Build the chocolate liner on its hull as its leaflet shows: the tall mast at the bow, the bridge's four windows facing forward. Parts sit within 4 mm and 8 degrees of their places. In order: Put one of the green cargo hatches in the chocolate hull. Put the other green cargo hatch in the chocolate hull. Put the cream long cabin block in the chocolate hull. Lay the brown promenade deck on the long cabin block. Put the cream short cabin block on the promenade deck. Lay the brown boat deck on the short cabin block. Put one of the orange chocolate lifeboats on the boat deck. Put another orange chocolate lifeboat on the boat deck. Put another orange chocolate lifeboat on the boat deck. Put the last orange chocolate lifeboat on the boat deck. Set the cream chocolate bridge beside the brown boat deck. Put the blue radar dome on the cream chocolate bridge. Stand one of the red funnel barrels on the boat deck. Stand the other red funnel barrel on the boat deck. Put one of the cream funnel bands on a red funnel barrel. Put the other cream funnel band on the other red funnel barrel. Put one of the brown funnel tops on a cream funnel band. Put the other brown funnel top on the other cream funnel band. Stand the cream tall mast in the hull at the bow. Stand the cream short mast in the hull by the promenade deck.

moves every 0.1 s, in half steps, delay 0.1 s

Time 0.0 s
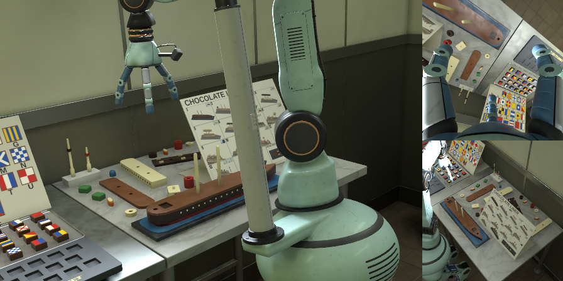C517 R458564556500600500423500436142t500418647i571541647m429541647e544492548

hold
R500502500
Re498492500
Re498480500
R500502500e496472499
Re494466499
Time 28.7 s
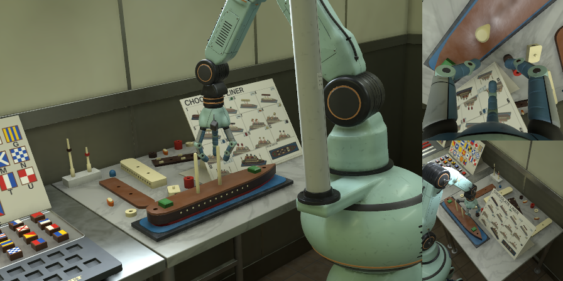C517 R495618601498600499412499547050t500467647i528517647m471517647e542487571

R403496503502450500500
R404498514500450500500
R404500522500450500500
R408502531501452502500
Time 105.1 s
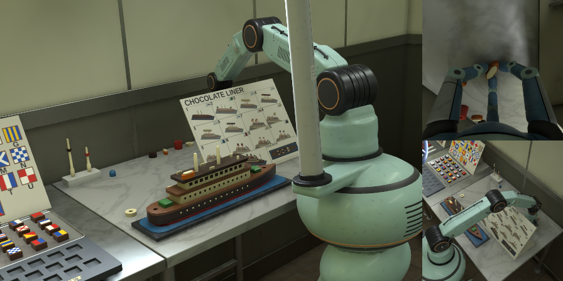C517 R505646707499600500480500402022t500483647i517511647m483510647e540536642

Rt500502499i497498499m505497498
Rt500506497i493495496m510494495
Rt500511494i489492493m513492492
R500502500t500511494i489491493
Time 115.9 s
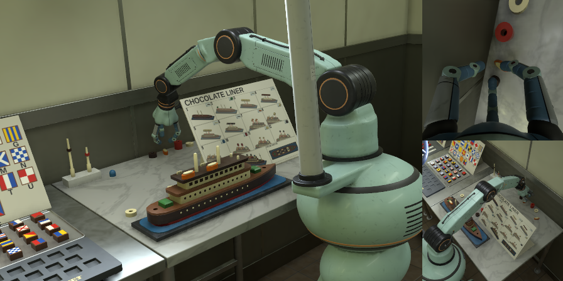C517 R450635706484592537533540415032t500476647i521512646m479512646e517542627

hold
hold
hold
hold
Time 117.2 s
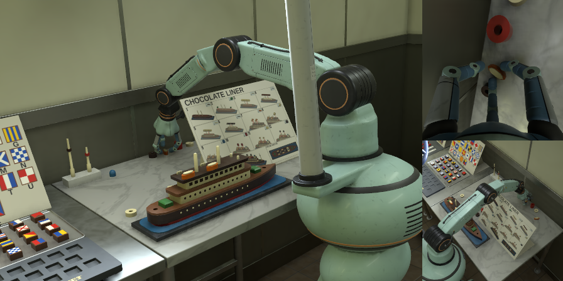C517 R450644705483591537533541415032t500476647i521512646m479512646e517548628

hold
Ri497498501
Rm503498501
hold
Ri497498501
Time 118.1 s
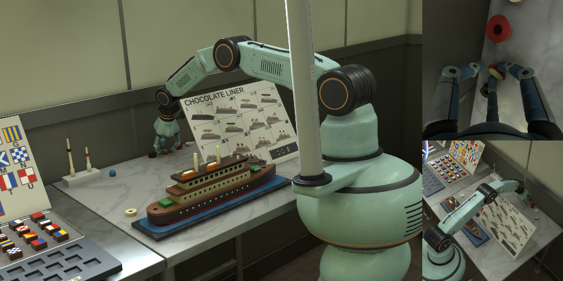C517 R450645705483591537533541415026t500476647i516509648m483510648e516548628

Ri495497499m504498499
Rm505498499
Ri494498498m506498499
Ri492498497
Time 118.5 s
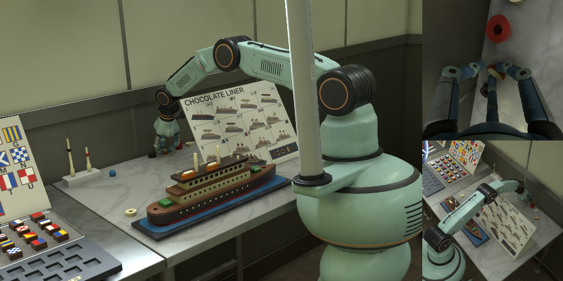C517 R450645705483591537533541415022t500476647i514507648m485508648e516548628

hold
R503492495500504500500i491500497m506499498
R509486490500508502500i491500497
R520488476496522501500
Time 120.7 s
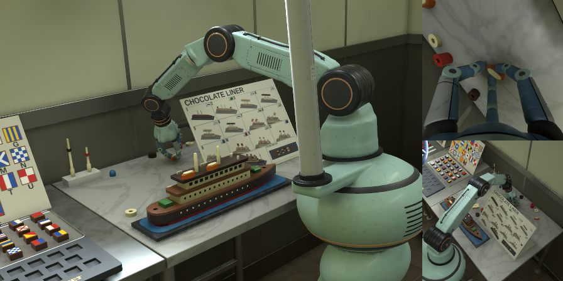C517 R461643682518591537455541421021t500476647i512507648m484508649e510538617

R500510500
hold
R500502500
hold
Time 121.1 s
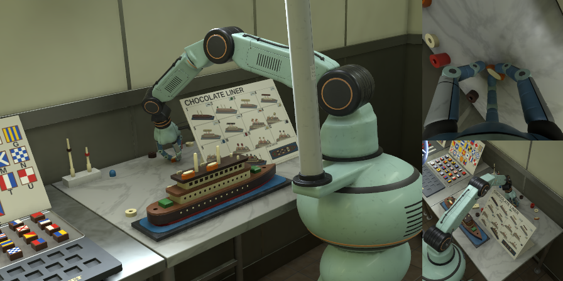C517 R461645682518591537455541421021t500476647i512507648m484507649e510540617

hold
Ri499499499m505499498
Ri499500500m502500500
Rt500499500i501501500m499501500
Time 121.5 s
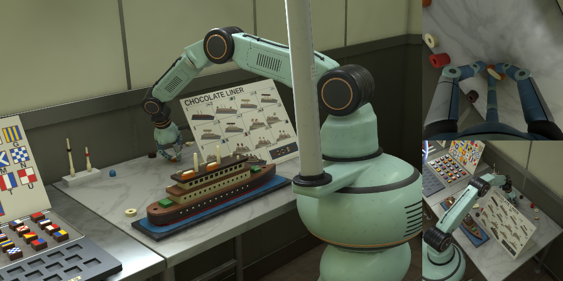C517 R461645682518591537455541421021t500476647i513506648m484507649e510540617

Rt500496500i502502500m497502500
Rt500494500i503503500m495503500
Rt500496500i511507499m490507498
Rt500501500i509506499m494505498
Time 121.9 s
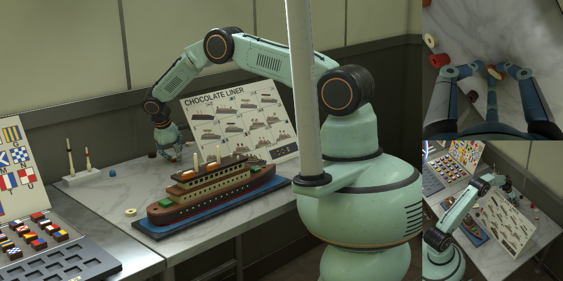C517 R461645682518591537455541421028t500471647i515508648m481509649e510540617

Rt500504500i506504499m495505498
R500498500m500501499
R500488500m502500500
R500478500500502502500m502499500
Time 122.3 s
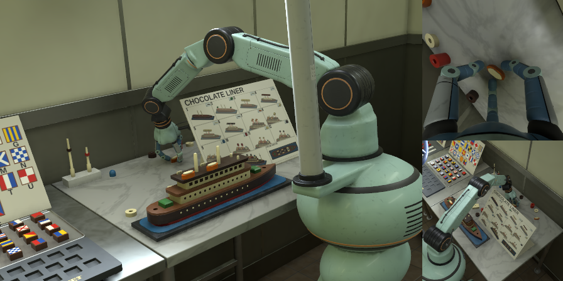C517 R461644682518591537455541420036t500474647i522513647m476514647e510540617

R500474500500516508500
R500474502501532515500
R500476502497552522500
R500478502493568531500
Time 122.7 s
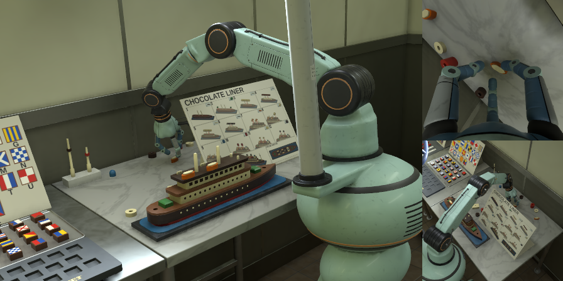C517 R461638682516593532433534434035t500475647i522513647m478513647e512535617

R501480502490574533500
R500480502487578530500
R497486503483580527500
R493492503482578524500
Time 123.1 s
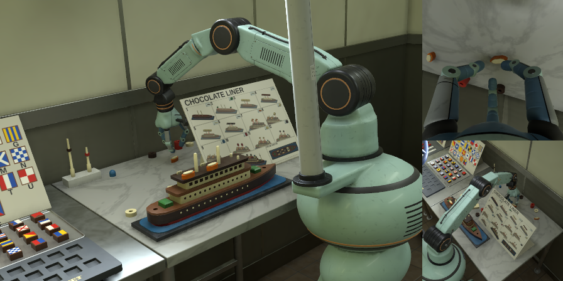C517 R460634682508598516402511482035t500475647i522513647m478513647e516534621

R495502503483576521500
R498512501484572515500
R500516502487560511500
R500514500490544506500
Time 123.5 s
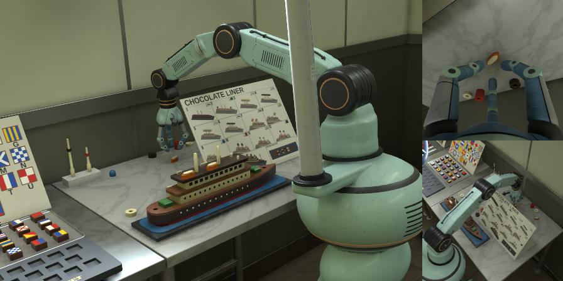C517 R460636682502600504405501530035t500475647i522513647m478513647e517537625

R500510500495530503500
R500508500498518501500
R500504502498508501500
R500502502
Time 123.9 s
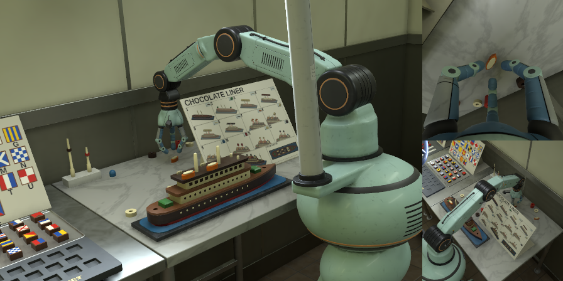C517 R459638682500600500413500549035t500475647i522513647m478513647e518540626

R500502500500500500500
R500500498
hold
hold
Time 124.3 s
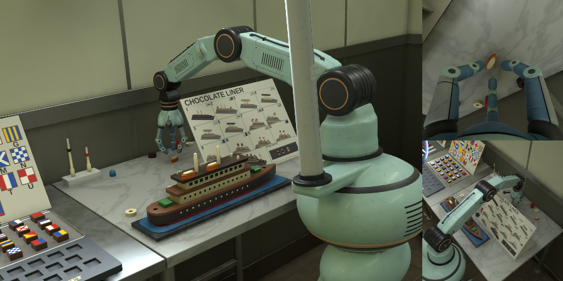C517 R459638682500600500413500549035t500475647i522513647m478513647e518540627

hold
R500506500502498500500t500498500i502501500m499501500
R500514500
R498524500
R500530500
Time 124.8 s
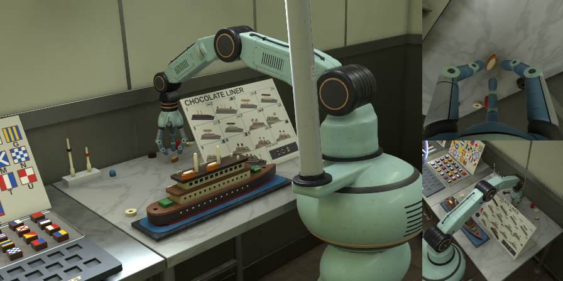C517 R459639682499600500413499549037t500473647i523514647m477513647e518541627

R500528500m499500500
R500524500
R500516500
R500508500
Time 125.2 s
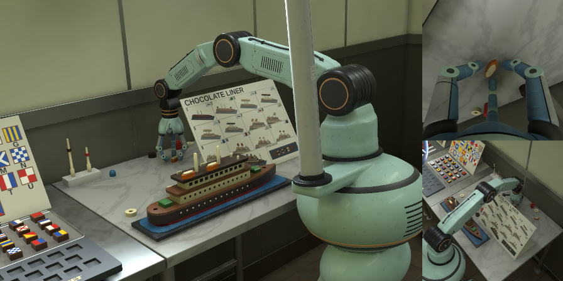C517 R459645682499600500413499549039t500473647i524514647m476514647e517545627

R500504500
R500504500500500498500
hold
hold
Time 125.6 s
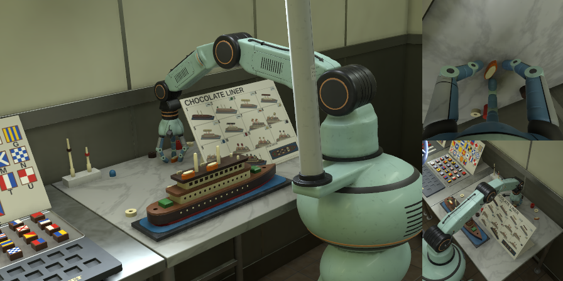C517 R459646682500600501413500549039t500473647i524514647m476514647e516546627

Rt500505500i495497500m505497500
hold
Rt500505500
Rt500505500i495497500m505497500
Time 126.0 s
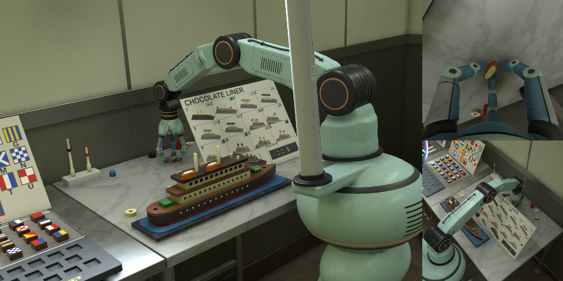C517 R459646682500600501413500549030t500477647i520512647m480511647e516546627

Rt500505500i495497500m505497500
Rt500505500m505497500
Rt500505500i495497500m505497500
Rt500501500i495497500m505497500
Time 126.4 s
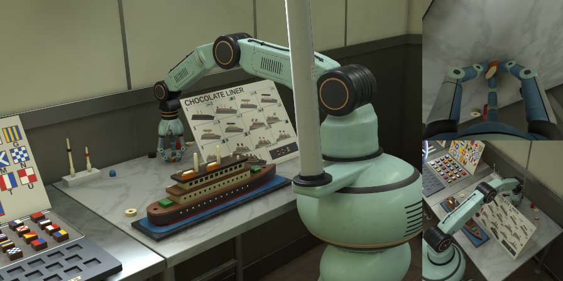C517 R459646682500600501413500549021t500482647i517510647m484509647e516546627

Rt500503498i497498498m504498498
Rt500507496i492495495m509495495
Rt500512495i489493493m513492492
Rt500512494i488493493m513492492
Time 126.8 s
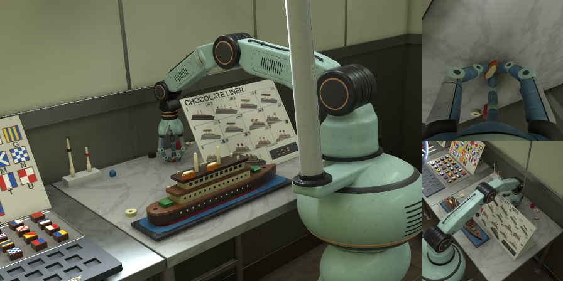C517 R459646682500600501413500549017t500482646i513509646m487509646e516546627

R500500500t500511495i490492494m511491493
R500486498i494492496m507491495
R499468496t500512495i497491497m501491498
R499438485500502500500
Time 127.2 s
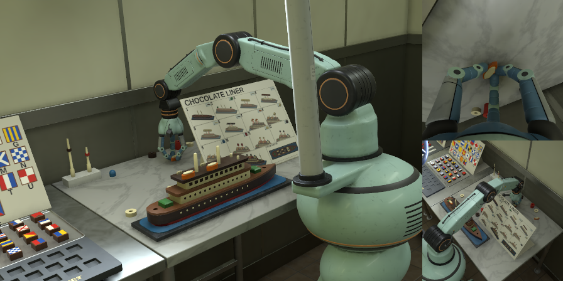C517 R459643681500600501413500549012t500482647i509509644m493508643e517543627

R501414471500506500500i497490497m500491499
R496408446498508500500
R490412422498508500500t500513494i498490497m500491498
R484422404499510498500
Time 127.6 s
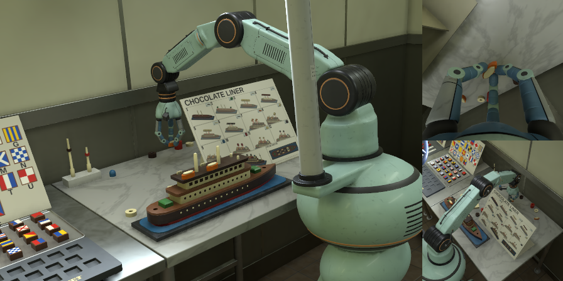C517 R459626673500600501415499552012t500481647i509508644m492507644e519530622

R481436391497512497500
R480450386497512497500t500514493i499490497m499491498
R479456382497512497500
R483464379497512497500i500490497m498491498
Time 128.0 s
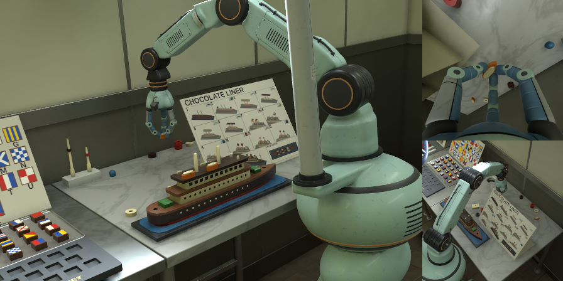C517 R454613649501600500420501560012t500481647i510507644m492507644e520513609

R492472377497512497500
R502478377495512497500
R513482376495514497500
R525486376497514497500
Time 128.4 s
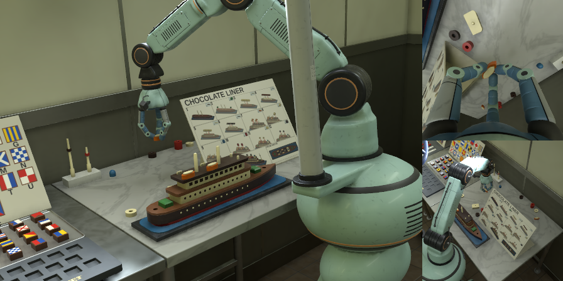C517 R454606618503600498427504568012t500481647i510507644m491506644e523500592

R534492381497512497500
R542496383497510497500
R548500384497510497500
R549506386497510497500
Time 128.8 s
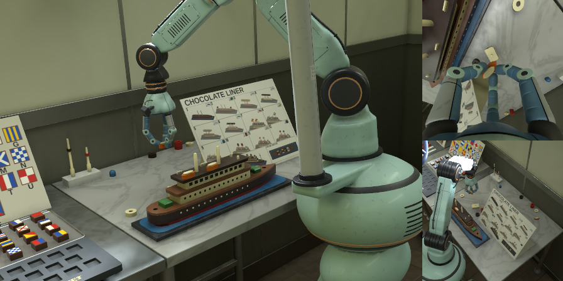C517 R463605592504600496433505574012t500481647i510507644m491506644e530491581

R543512395499508498500t500516493i500491498
R533518413499506498500
R522522431499506498500
R513520456
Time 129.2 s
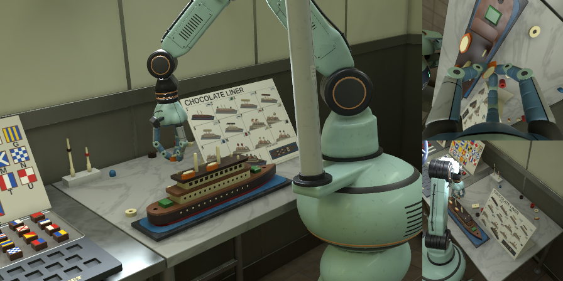C517 R470608574505600496437506577013t500481647i510507645m491507644e533488575

R505518479
R501512494
R500504498498500500500
hold
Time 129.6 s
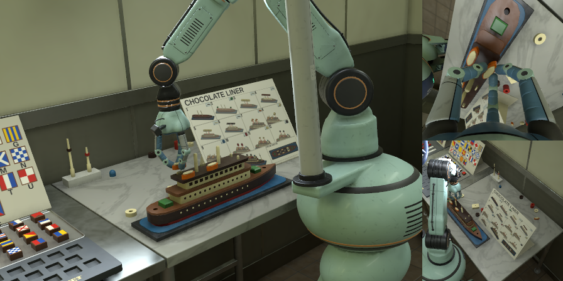C517 R471611569505600495438507578013t500481647i510507645m491507644e531488573

hold
hold
R500500500500496500500
R498502500500492500500
R498502500500488498500
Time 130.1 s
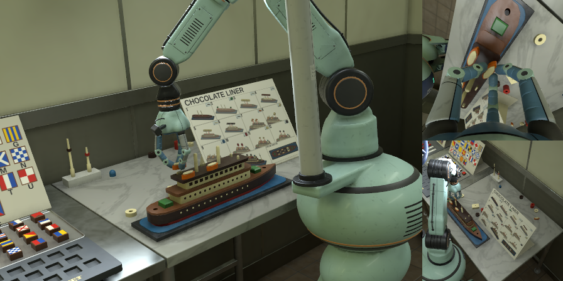C517 R471611569505600495437507577013t500481647i510507645m491507644e531488573

R498504500500486498500
R498506500500488498500
R498506500500492498500
R498506500
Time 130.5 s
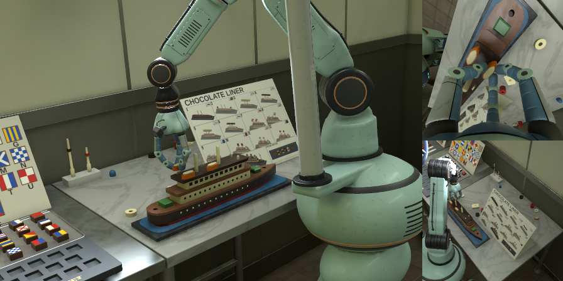C517 R471612569508600496430508570013t500481647i510507645m491507644e530490573

R500506500
R500506500
R500508500
R500508500
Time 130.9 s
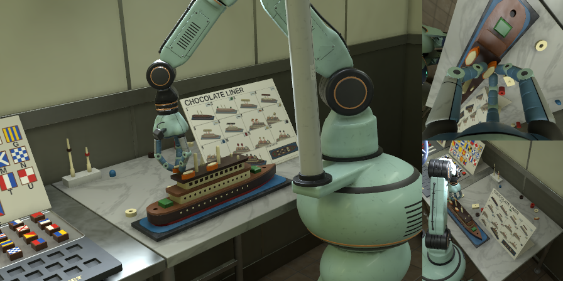C517 R471613569508600496429508570013t500481647i510507645m491507644e529490573

R500510500
R500508500
R500506500
hold
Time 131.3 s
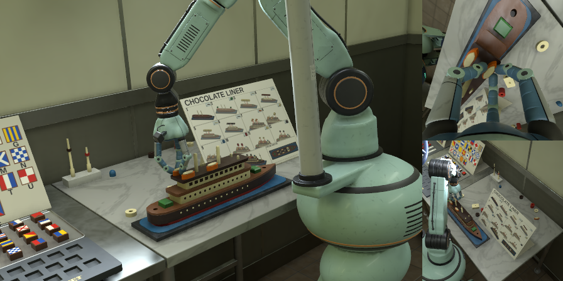C517 R471615569508600496429508570013t500481647i510507645m491507644e528491573

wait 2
Rt500508497i499496499m500496500
Rt500501500i499500500m501500500
Rt500498500i502501500m498501500
Rt500496500i504502500m496502500
Rt500494500i509503501m490504501
Rt500494500i511504502m488504502
Rt500494500i512504503m491503502
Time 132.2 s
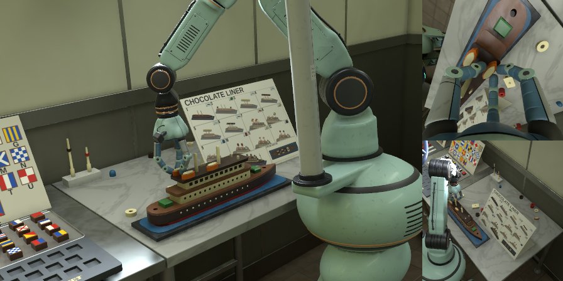C517 R471615569508600496429508570019t500478647i512509644m488509644e528491573

Rt500496499i512504502
R500494500t500501500i511505503
R500480500t500503500i510505503
R500466510i501501501
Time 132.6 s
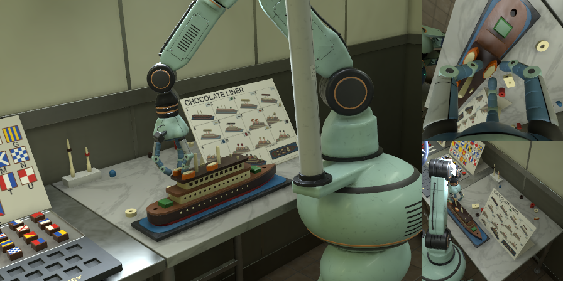C517 R471614569508600496429508570037t500473647i525513647m479512646e529490573

R499456529i496499500
R493458558500502500500i495498499
R483468590i496498499
R472476610502502500500
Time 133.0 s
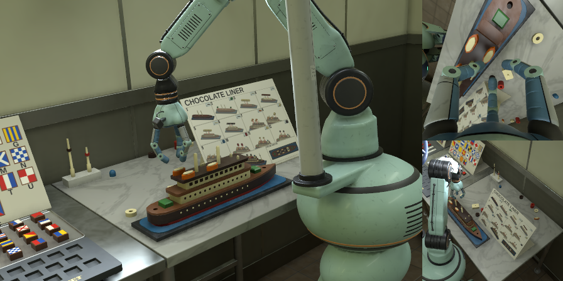C517 R470606576507600496429508570034t500475647i523513647m479512646e533488575

R465484615502504500500
R459490620503504503500
R459494620
R462496618503504503500
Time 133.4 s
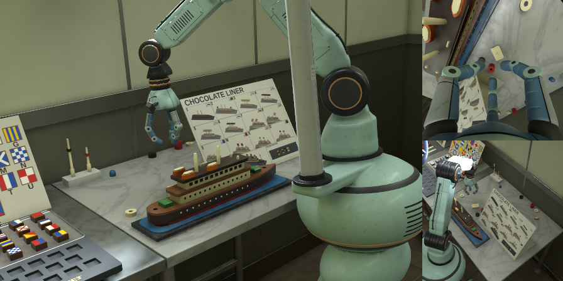C517 R463602601506600496431507572033t500475647i522512646m479512646e530492585

R464500619505504503500
R470502620505504503500
R477504622505504503500
R489506625505504503500
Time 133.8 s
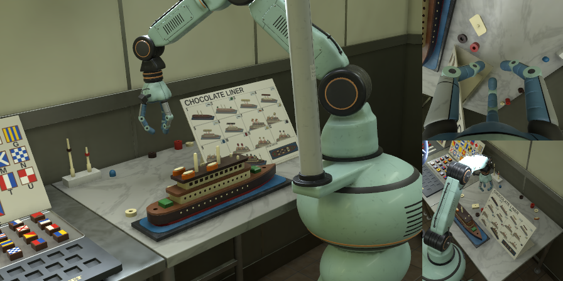C517 R455602628505600498433505574033t500475647i522512646m479512646e524501596

R502508624507504506500
R514510623507504506500
R527514619505506503500
R538516616505506503500
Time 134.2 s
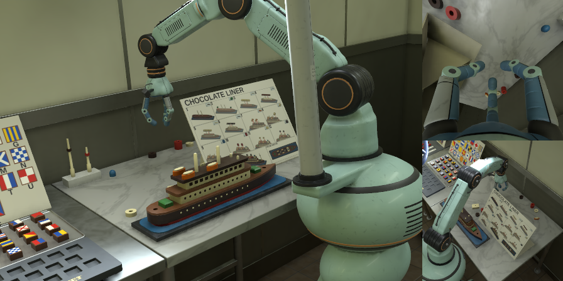C517 R456604659502600501436500577033t500475647i522512646m479512646e522512611

R550518612505504505500
R557522608505504505500
R563524605505504503500
R565528600505504503500
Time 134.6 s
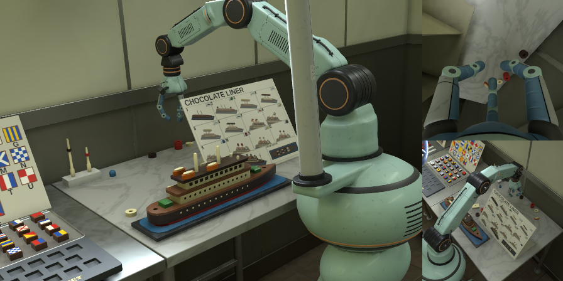C517 R468608683499600504439496579033t500475647i522512646m479512646e528518623

R567532598503504503500
R567538600503504503500
R563546599503504503500
R554556593503504503500
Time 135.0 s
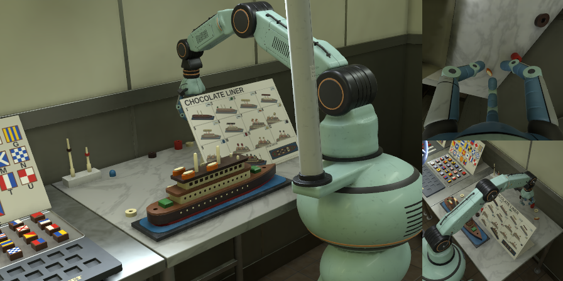C517 R483616706497600506441493581033t500475647i522512646m479512646e534529635

R544566584
R531570567504502501500
R516568545
R507554524
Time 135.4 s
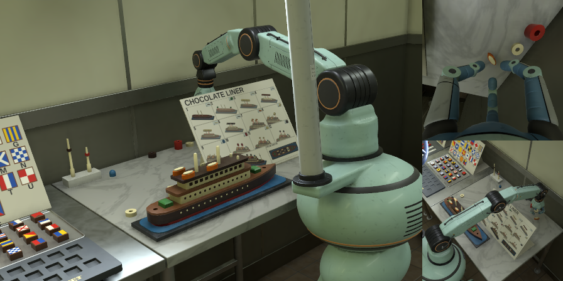C517 R491628721496600507443492582033t500475647i522512646m479512646e536545643

R502540511
R499522504
hold
hold
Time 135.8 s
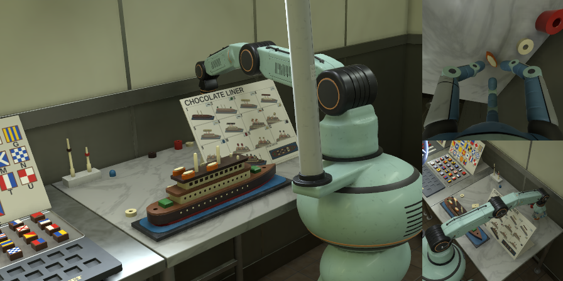C517 R492637724496600508443491582033t500475647i522512646m479512646e536555645

hold
hold
hold
R500506498t500497500i502502500m497502500
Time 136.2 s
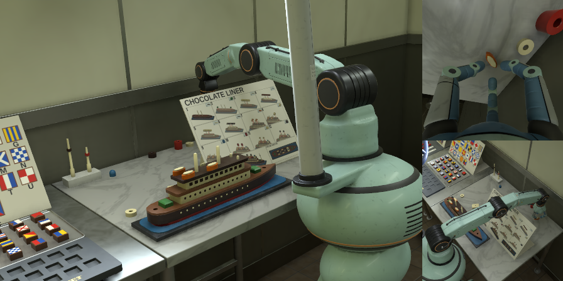C517 R492637724496600508443491582033t500475647i522512646m479512646e536555645

R501514494
R501524496
R500530498
R500530500
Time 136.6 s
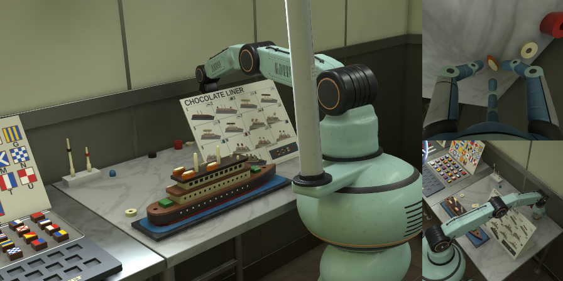C517 R492642723496600508443491582039t500472647i523514646m477514646e536556645

R500522500
R500516500
R500508500
R500504500
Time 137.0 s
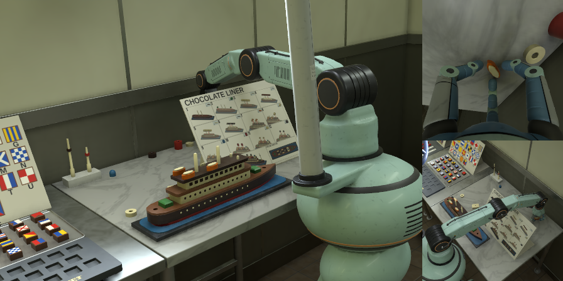C517 R492646723496600508443491582039t500473647i523514646m476514646e536559645

hold
hold
Rt500505500i496497500m504498500
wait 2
R500502502t500505500i496498500m504498500
Rt500504500i496498500m504498500
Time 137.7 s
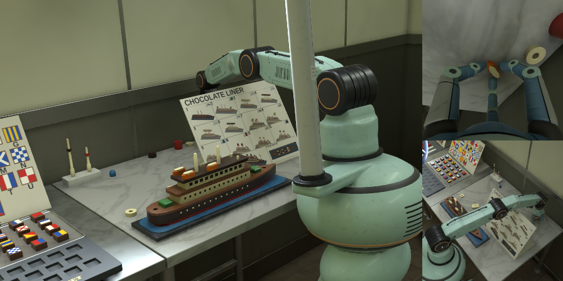C517 R492646723496600508443491582030t500477646i520511646m480512646e536559645

Rt500504500i496498500m504498500
Rt500504500i496498500m504497500
Rt500504500i496498500m504497500
Rt500505500i500499500m504497500
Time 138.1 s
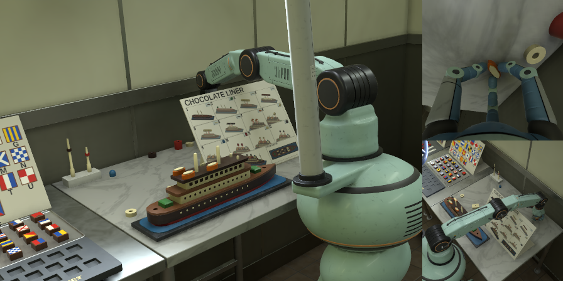C517 R492646723496600508443491582022t500481646i517510647m483510647e536559645

Rt500502499i496497498m503498498
Rt500506497i490494495m508496496
Rt500509495i484491492m512494493
R500494500
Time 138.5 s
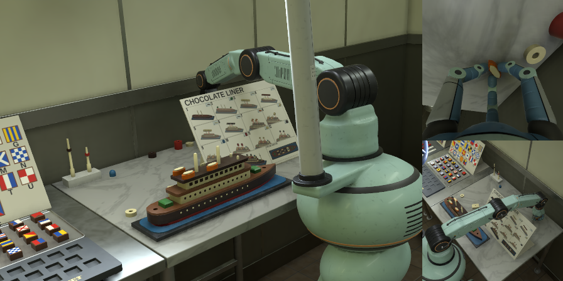C517 R492646724496600508443491582017t500484646i516509647m486507646e536559645

R500478500500498498500i486491492m512497494
R497456493500494498500
R494434482500488500500m511499495
R484418465500482500500i487492492
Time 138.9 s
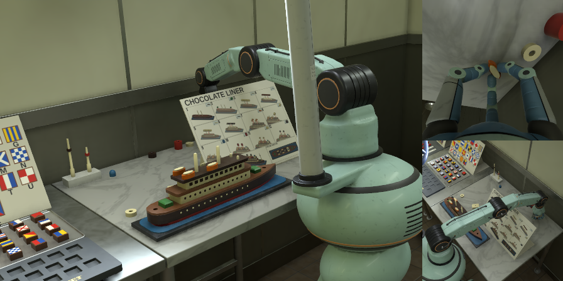C517 R492639723496600508440491580016t500485646i515509647m487506645e536550644

R470418446499476498500
R452426433499470496500
R439440426497468495500
R433452427497468497500
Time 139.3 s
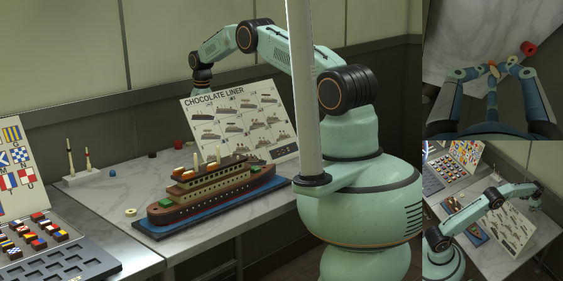C517 R484622710496600508425492566016t500485645i516509646m487507645e532532636

R425458427497464497500m511499495
R423466426497462497500
R423472426497462497500
R425474425495460497500
